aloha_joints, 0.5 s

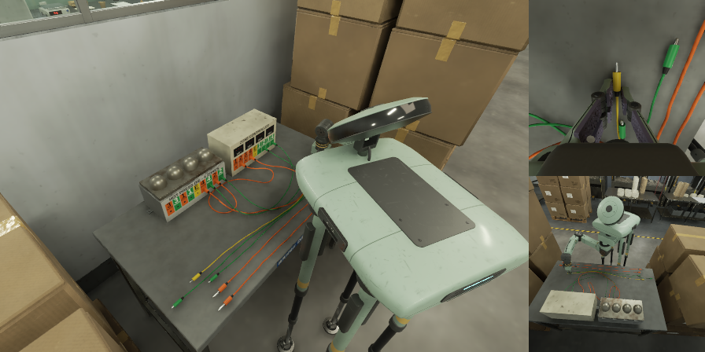R joints 87 101 -83 120 97 -90 86, 614 -197 20, 7 -8 -99, -79 -62 0, 13. Torso joints 582. Base. Camera -331 499 952, 69 -28 -67, -36 -93 3
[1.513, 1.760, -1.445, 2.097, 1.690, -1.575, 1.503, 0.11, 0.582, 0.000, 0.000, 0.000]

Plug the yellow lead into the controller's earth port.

[1.515, 1.766, -1.427, 2.093, 1.707, -1.588, 1.490, 0.00, 0.582, 0.000, 0.000, 0.000]
